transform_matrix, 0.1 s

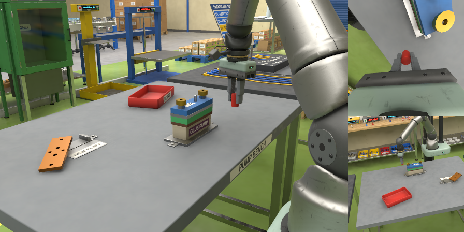R 408 -435 101, 0 0 -100, 94 -35 0, 23. Base. Camera 6 487 383, 54 -78 -32, -83 -56 -1
matrix: 0.350 0.937 0.003 0.408 0.937 -0.350 0.002 -0.435 0.003 0.003 -1.000 0.101; gripper: 0.023
base: 0.000 0.000 0.000

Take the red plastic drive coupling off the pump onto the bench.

matrix: 0.440 0.898 0.003 0.393 0.898 -0.440 0.001 -0.448 0.002 0.002 -1.000 0.060; gripper: 0.000
